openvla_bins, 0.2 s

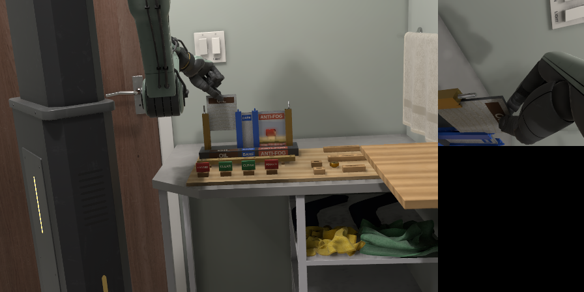R 3 -167 1716, 69 70 19, 15 -39 91, 0, tips 20 44 148, 23 61 150, 8 54 76, -13 52 67. Base. Camera 444, -7 -97 -23

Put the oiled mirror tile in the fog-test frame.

130 150 133 128 128 128 0 128 128 128 128 128 128 128 128 128 128 128 128 128 128 128
